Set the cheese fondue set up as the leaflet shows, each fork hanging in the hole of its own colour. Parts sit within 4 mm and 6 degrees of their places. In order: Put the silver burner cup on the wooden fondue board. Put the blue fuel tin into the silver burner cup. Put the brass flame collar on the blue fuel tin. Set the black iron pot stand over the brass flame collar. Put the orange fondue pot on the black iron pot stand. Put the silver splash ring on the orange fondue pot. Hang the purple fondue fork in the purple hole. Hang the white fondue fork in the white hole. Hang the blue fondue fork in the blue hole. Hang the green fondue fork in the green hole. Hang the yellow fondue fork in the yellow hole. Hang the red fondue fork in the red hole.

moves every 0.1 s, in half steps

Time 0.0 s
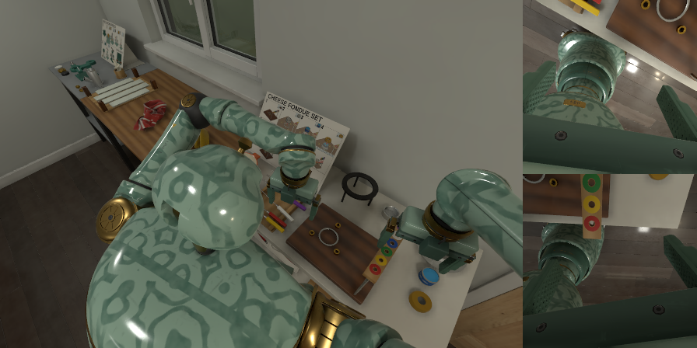C548 R577628303500600500588500453110e572562231 L518643344500600500588500452110e457586384

L500500500500500500460
L493504511500490500460
L481514528500476500460
R497498500 L469524547500460500464
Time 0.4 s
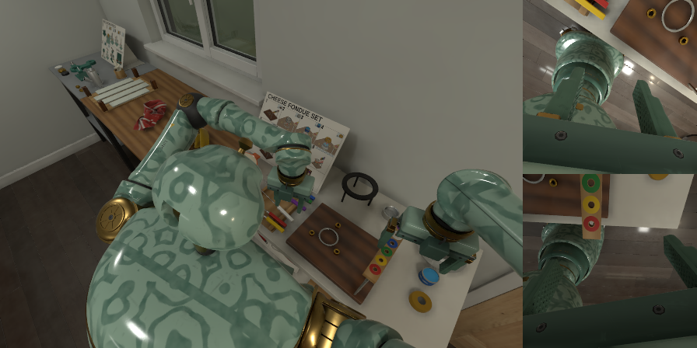C548 R577628303500600500588500453110e573562231 L516645348501600500593500463039e454587386

R497498500 L460530562500448500500
L456532570500442500500
L454534571500440500500
L454534571501440502500
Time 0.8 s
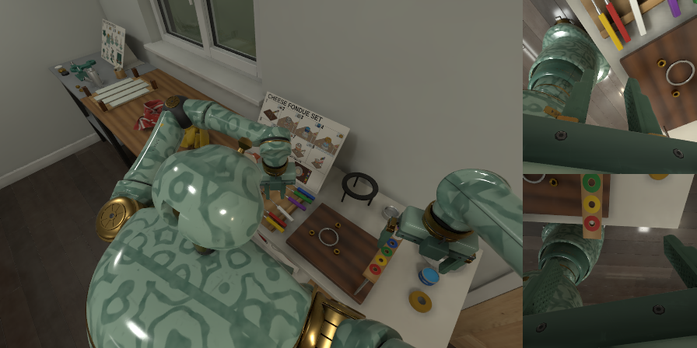C548 R577628303500600500588500453110e572562231 L506652363501600500600499506033e441593393

L456534570501440502500
L456534570500440500500
L456534570500440500500
L454534571501440502500
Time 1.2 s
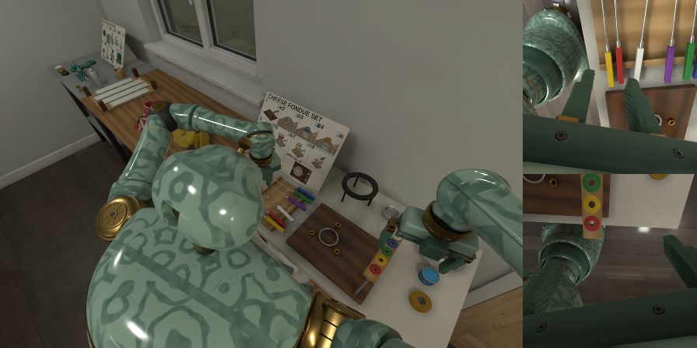C548 R577628303500600500588500453110e572562231 L496660379501600500587500549033e427599397

L457534572501440502500
L457534572500440500500
L456534570500440500500
L454534571501440502500
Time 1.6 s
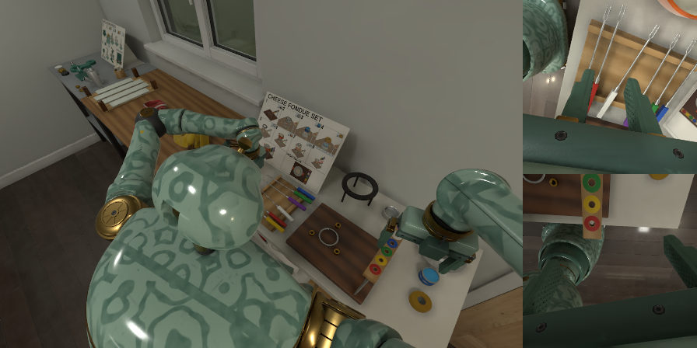C548 R577628303500600500588500453110e572562231 L487668394500600500556500583033e415605398

L456534570501440502500
L457534572501442502500
L456534570500442500500
L460530562502448499500
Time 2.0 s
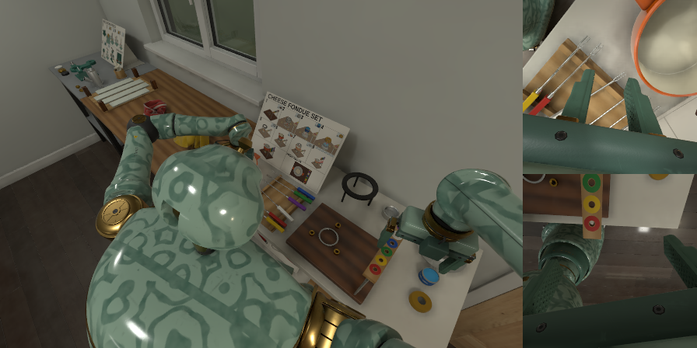C548 R577628303500600500588500453110e572562231 L477675410500600499516501599033e406611398

L468524550503458500500
L480522533501472502500
L491522517500486500500
L495518507500494500500
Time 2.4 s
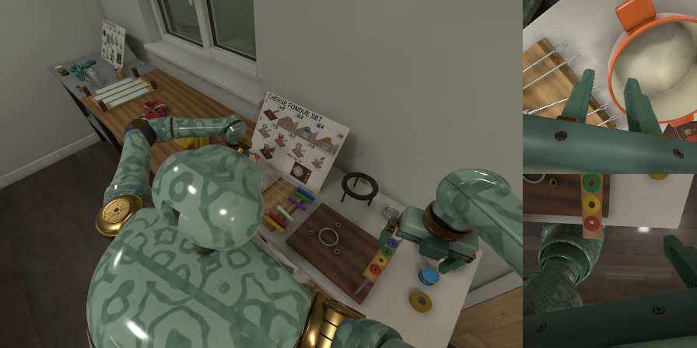C548 R577628303500600500588500453110e572562231 L473680416500600499497501600033e404614398

hold
hold
hold
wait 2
L502498499
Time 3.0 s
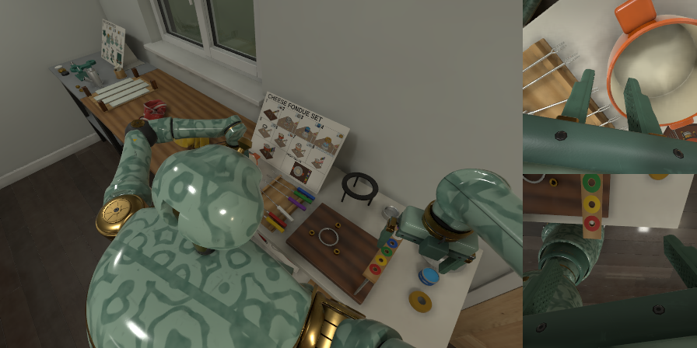C548 R577628303500600500588500453110e572562231 L473681416500600500497500600033e403615398

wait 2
L499498498
R500498500
R506498501504502502500
R514496502508504504500
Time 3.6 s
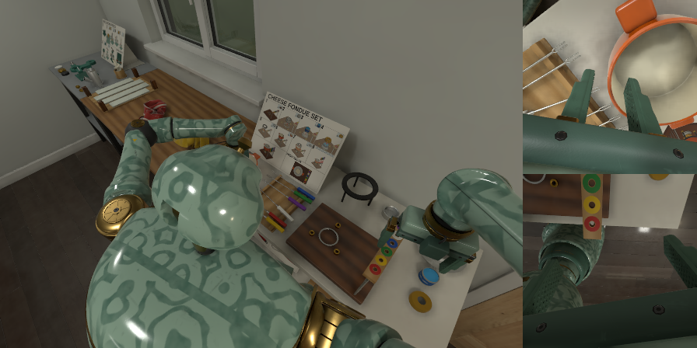C548 R577628303499600501588501453110e573563231 L473681416500600500497500600033e403615398

R525494503513504507500
R535494503519506511500
R544496504525508513500
R552500505527508515500
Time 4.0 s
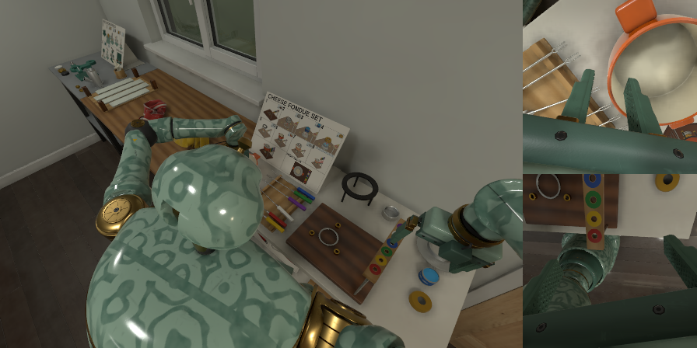C548 R585627304492599515585515450110e577572224 L473681416500600500497500600033e403615398

R557506508529508518500
R562516515530506519500
R564528521530504519500e543594484
R561540529530502519500e549606497
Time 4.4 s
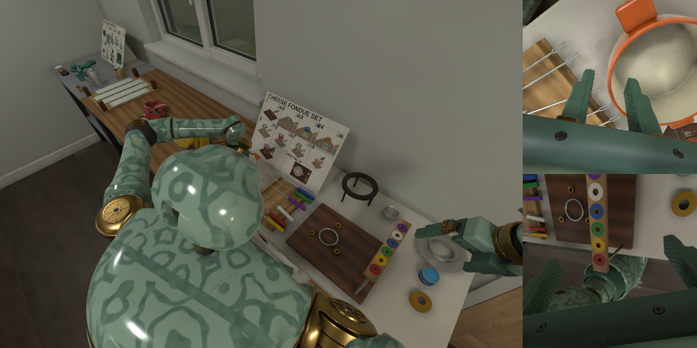C548 R598631307478591536579538452110e585589219 L473681416500600500497500600033e403615398

R556550542529498521500e550606515
R546558558526492517500e551600536
R534566575521486514500e552590556
R520566591517482509500e550576577
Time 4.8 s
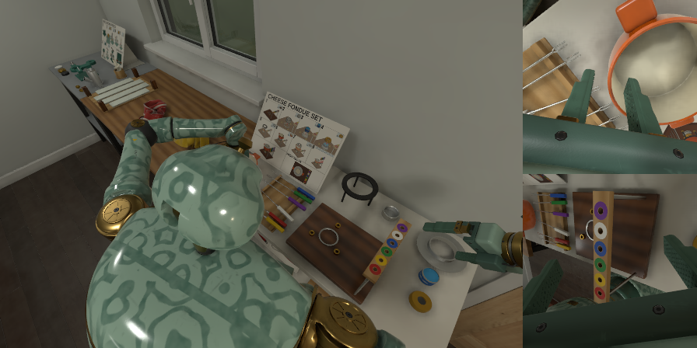C548 R608643319463578551574557466110e596610227 L473681416500600500497500600033e403615398

R509566602512480506500e548566594
R499558610509476498500e540544603
R492546613504472489500e533516617
R488536611501472482500e524496618
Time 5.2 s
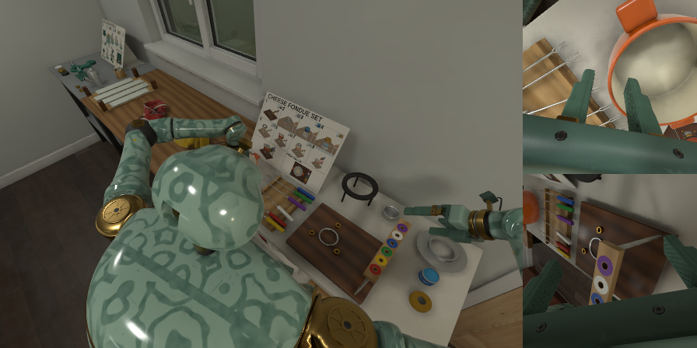C548 R608656342454575548579559484110e605620249 L473681416500600500497500600033e404615398

R489524605497472474500e513478614
R497514591495476468500e504462606
R508502575493480465500e496450595
R520492561492486463500e489446580
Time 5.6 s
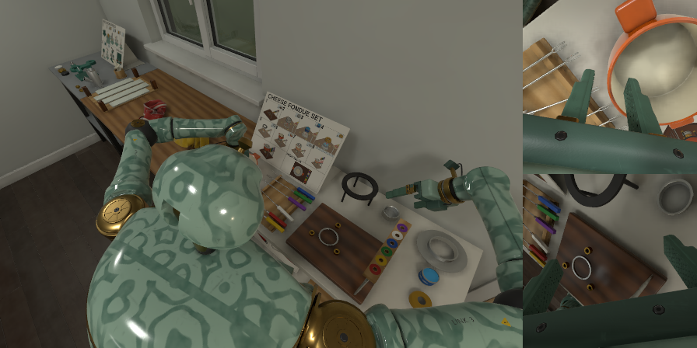C548 R607660362462585536591542498110e606613273 L473681416500600500497500600033e403615398

R528482549490490462500e484444571
R532474538492492463500e481440560
R536468530493494465500e479444544
R536462523494498469500e480452536
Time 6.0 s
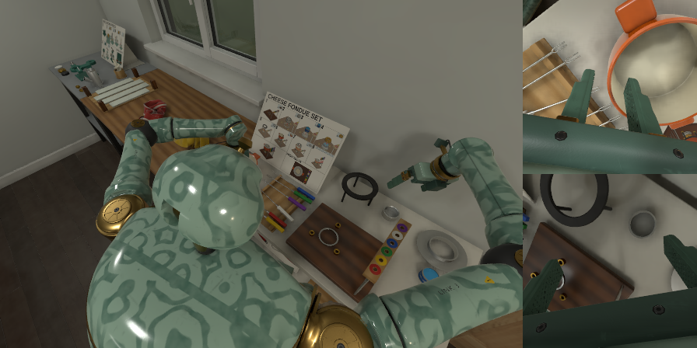C548 R614655371483594529599517503110e601601286 L473681416500600500497500600033e404615398

R532464515495498474500e479460529
R526470510497498480500e483466521
R518480506499500486500
R508488501499502493500
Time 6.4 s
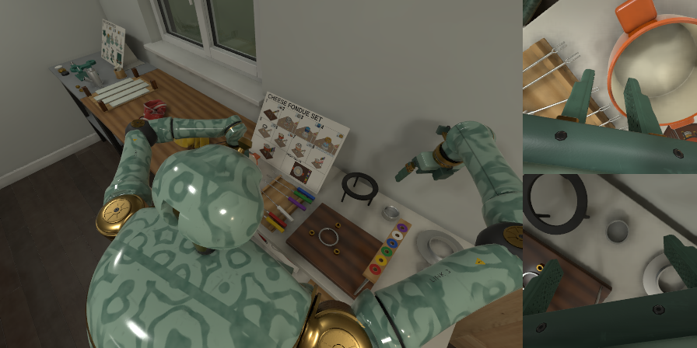C548 R619649374498596526600501504110e598594290 L473681416500600500497500600033e404615398

hold
R500498497499500498500
hold
hold
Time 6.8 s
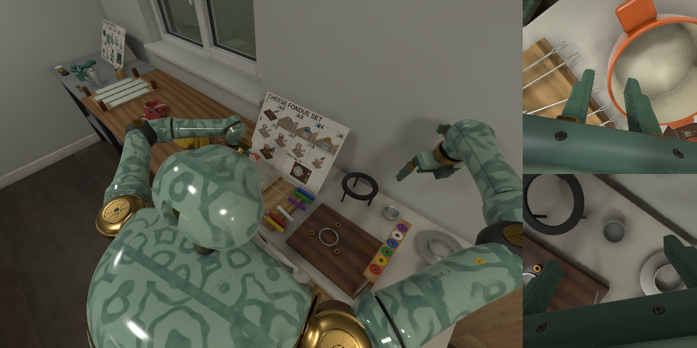C548 R620648374499597526600500504110e598594291 L473681416500600500497500600033e403615398

hold
hold
hold
R499498498
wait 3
R499522498500500500472
R499550498e512532496
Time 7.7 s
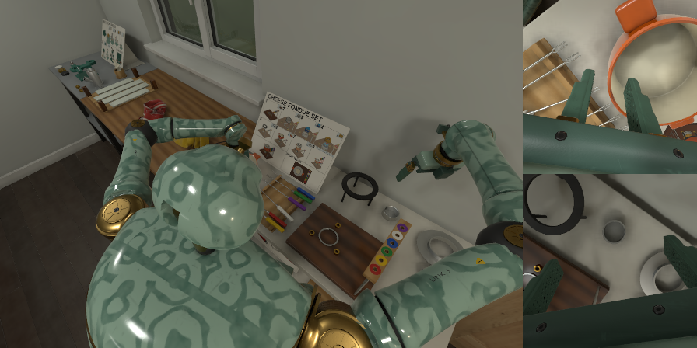C548 R620650374499597526600500504109e598595290 L473681416500600500497500600033e403615398

R500574500
R500586503
R498590501
R499592498
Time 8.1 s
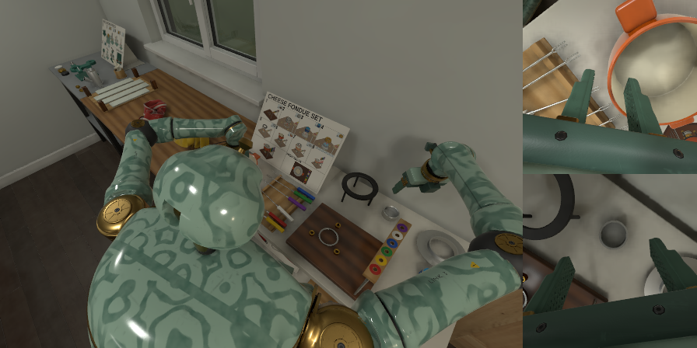C548 R620668374499597525600500504082e600604291 L473681416500600500497500600033e403615398

R499592498
R500590500e499536508
R500574500503500500500
R500556500
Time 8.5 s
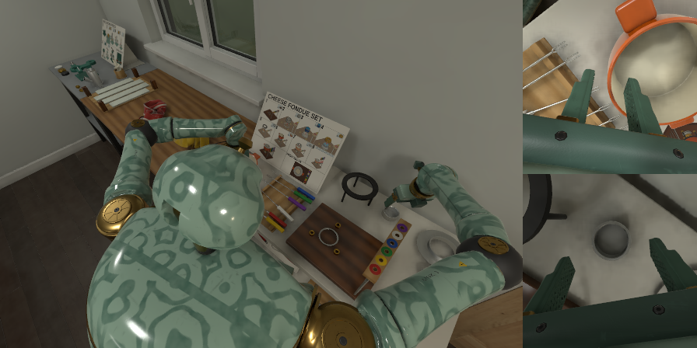C548 R620687374499597526600500504082e601612293 L473681416500600500497500600033e403615398

R500538500
R500526500
hold
R499502498
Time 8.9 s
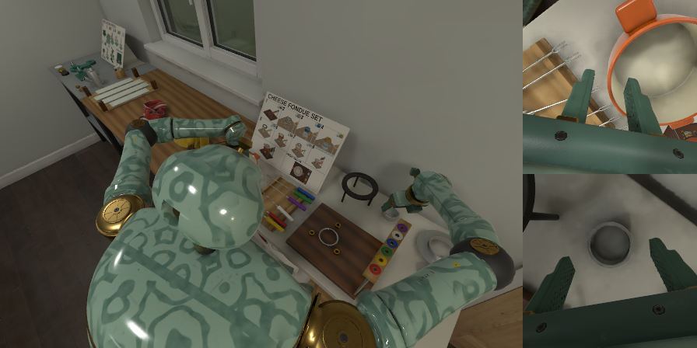C548 R620693374499596526600500504082e600616294 L473681416500600500497500600033e403615398

hold
hold
R499520498
R499540498
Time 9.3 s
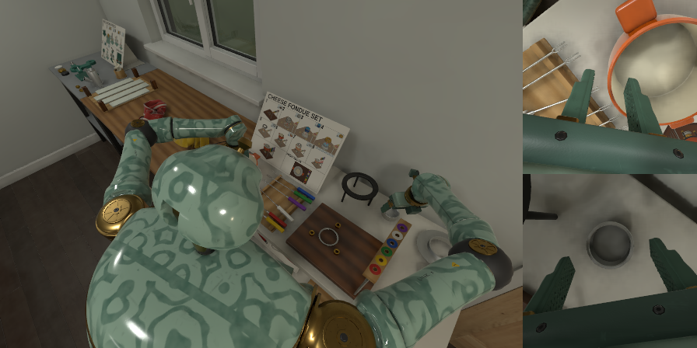C548 R619696374499597526600500504082e600617294 L473681416500600500497500600033e403615398

R498544501499500498500
R499534506
R498524507
R499514506
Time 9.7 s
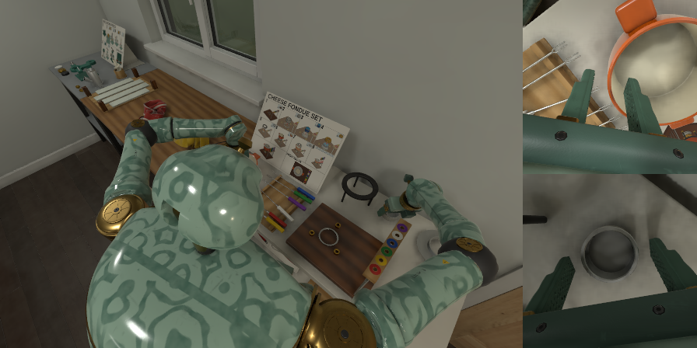C548 R619703375499597526600500504082e599622297 L473681416500600500497500600033e403615398

hold
hold
R499498498
R500500497500500500460
R502500499500500500460
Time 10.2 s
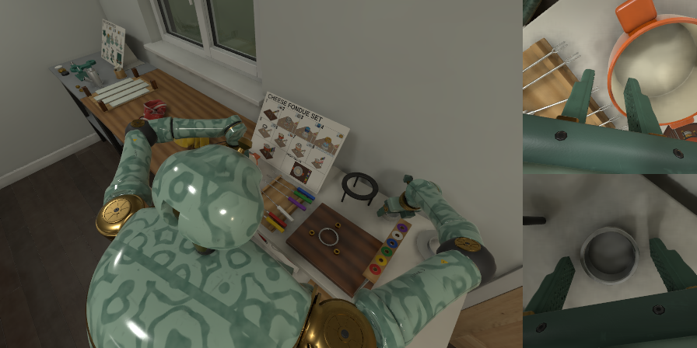C548 R619704375499597526600500504078e599622297 L473681416500600500497500600033e403615398

R500498500500500500460
R497498500500500500490
R499498498500500500490
R500498500500500500490
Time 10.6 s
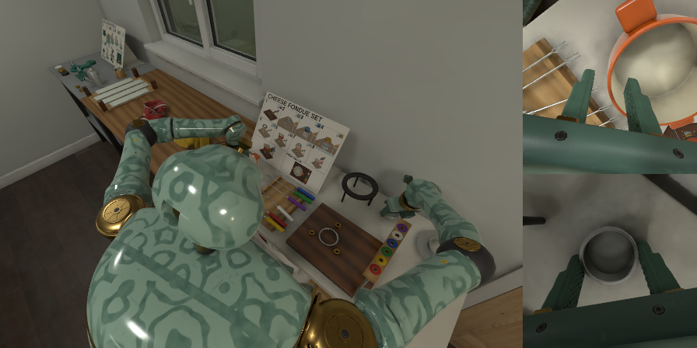C548 R619704375499597525600500504057e599622297 L473681416500600500497500600033e403615398

R500498500
hold
hold
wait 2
R499472498
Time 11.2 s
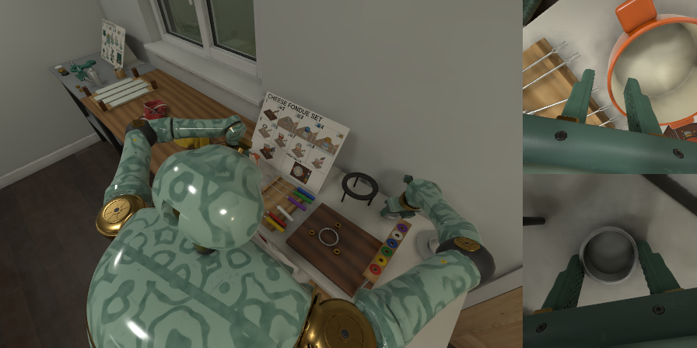C548 R619704375499597525600500504057e599622298 L473681416500600500497500600033e403615398

R496444498e506462488
R493420495e508450481
R488406494e507446477
R477404490e508448471
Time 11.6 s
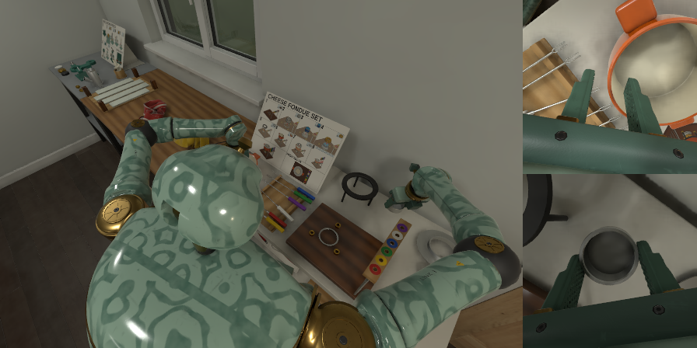C548 R618686375500597526600499504057e600613294 L473681416500600500497500600033e403615398

R460410485e507450467
R437432475e507454457
R420454469e505458461
R409476465
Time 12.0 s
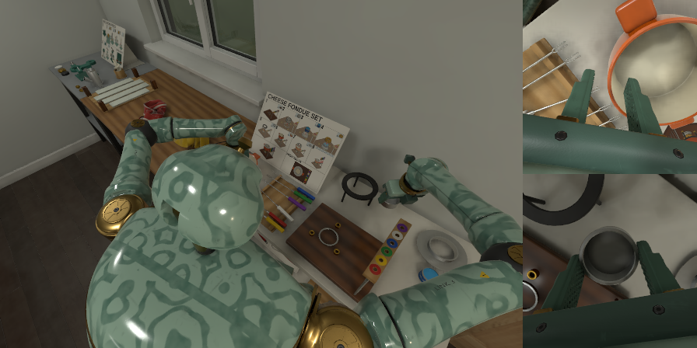C548 R604673370500597526600499504057e602603285 L473681416500600500497500600033e404615398

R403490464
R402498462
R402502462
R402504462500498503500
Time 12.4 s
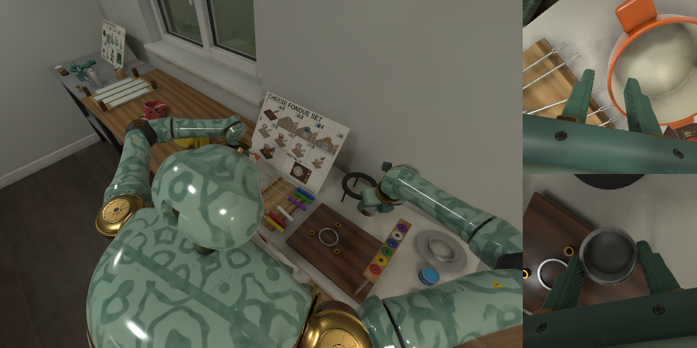C548 R584673362500597526600499504057e602599280 L473681416500600500497500600033e404615398

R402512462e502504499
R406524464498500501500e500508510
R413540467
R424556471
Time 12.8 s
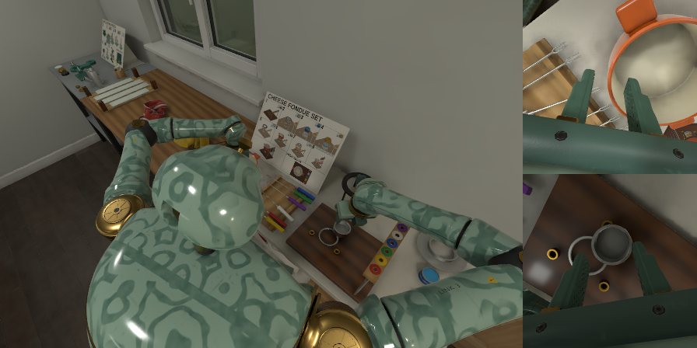C548 R565679355500597526600499504047e602600282 L473681416500600500497500600033e404615398

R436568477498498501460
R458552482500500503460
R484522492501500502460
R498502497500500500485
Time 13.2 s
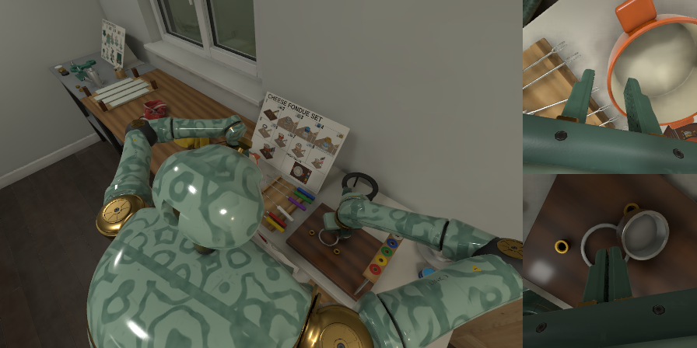C548 R557688352499597526600500504000e601604288 L473681416500600500497500600033e403615398

hold
hold
R521492501496498511540
R544486504492496522540
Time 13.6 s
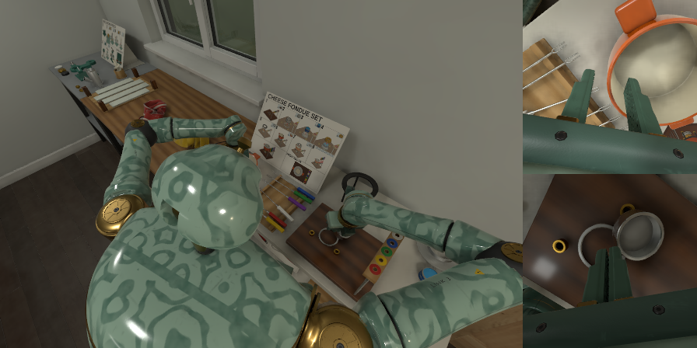C548 R560687352494597523600505505018e602604286 L473681416500600500497500600033e403615398

R552484505493496526540
R546486504494496525540
R532498503495498517540
R517510502496498508500
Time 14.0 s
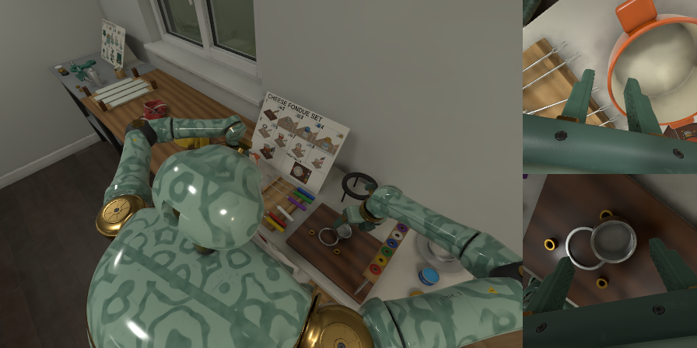C548 R569686353479596518598520506082e604607279 L473681416500600500497500600033e403615398

R506510501
hold
hold
R496520501502500503500
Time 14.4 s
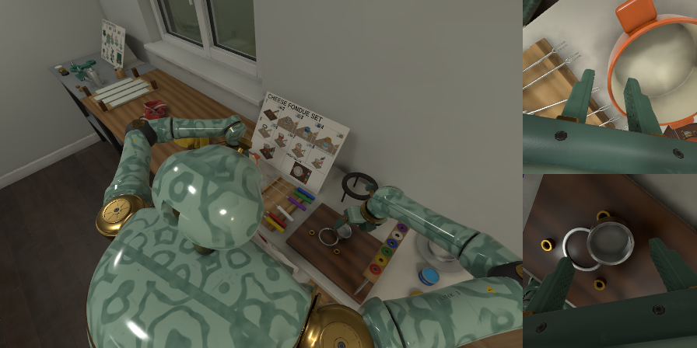C548 R569687353478596518598521507082e604608279 L473681416500600500497500600033e403615398

R492540503
R491544505
R492534506
R492524503
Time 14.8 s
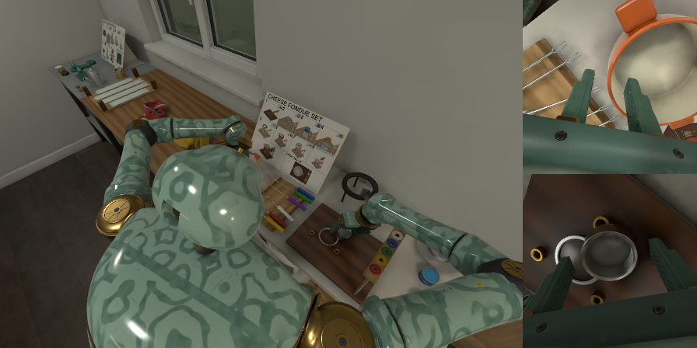C548 R568696354477596518597522507082e604612282 L473681416500600500497500600033e403615398

R496514501
R498506501
hold
hold
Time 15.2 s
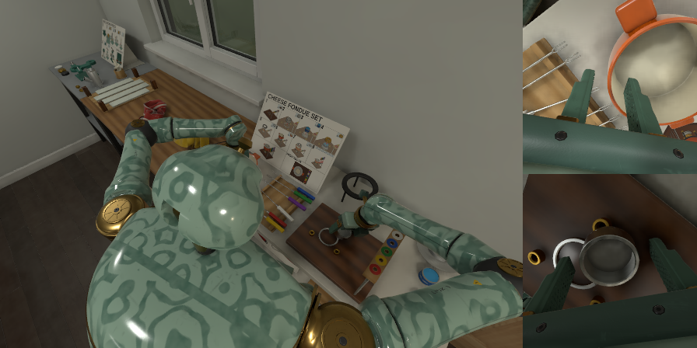C548 R567697355477596518597522507082e604613283 L473681416500600500497500600033e403615398

R499498498501500502460
R499498498501500502460
R499500498500500500460
R500500500500500500490
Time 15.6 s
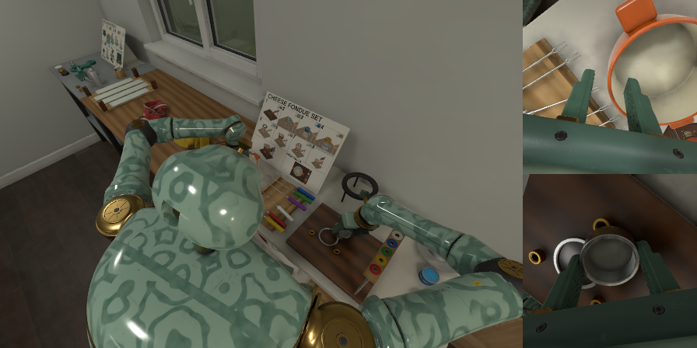C548 R567697354476595519597523507057e604613283 L473681416500600500497500600033e403615398

R500500500500500500490
R500500500500500500490
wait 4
R493486498496500495500
R483474495493500491500
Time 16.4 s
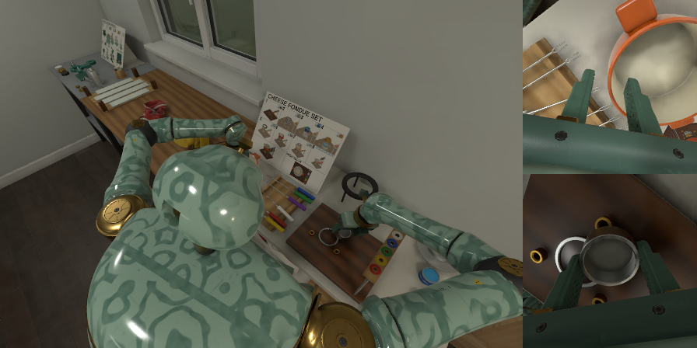C548 R566696354478596517598521507057e604612283 L473681416500600500497500600033e403615398

R464478490485500481500
R450488485477502474500
R455494487479502473500
R466498489483500478500e471482561
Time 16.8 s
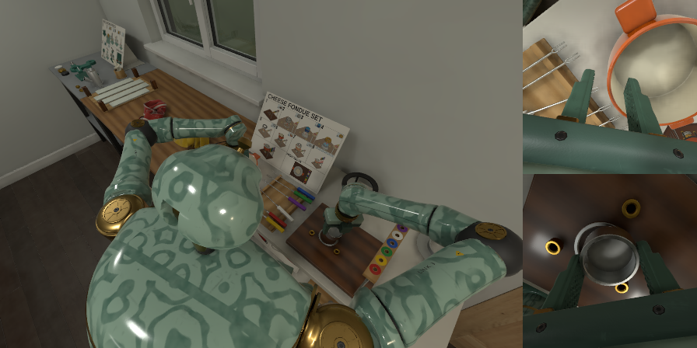C548 R557693352496600504600504504057e598604296 L473681416500600500497500600033e404615398

R478504492490500487500
R489510496496500495500
R496508498499500498500
hold
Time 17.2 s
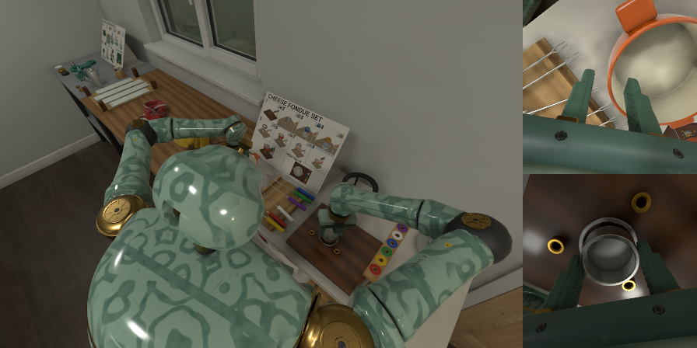C548 R555695351500600501600500504057e596605301 L473681416500600500497500600033e403615398

hold
hold
R499502498
R497506500
R497508500
